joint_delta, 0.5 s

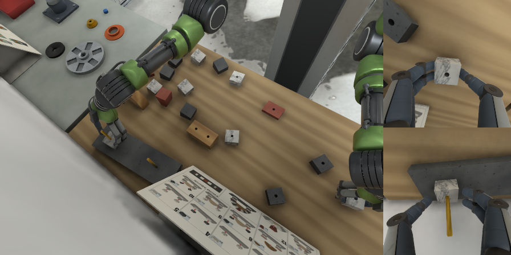R joints 2 16 80 -36 -68 -89, 674 -286 67, 41 9 -91, -20 98 1, 58, tips 0 -38 146, 12 37 146, -12 37 146. L joints 20 -11 111 -40 -96 -98, 353 394 42, 0 0 -100, -30 95 0, 38, tips 0 28 144, 12 -28 146, -12 -28 146. Torso joints 726. Base. Camera 649 176 739, -23 -36 -91, -66 74 -13

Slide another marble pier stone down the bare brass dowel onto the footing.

R505416701524406425501t500500500i500500500m500500500 L288551560480407436485t500480493i500518495m500516495 B500500500
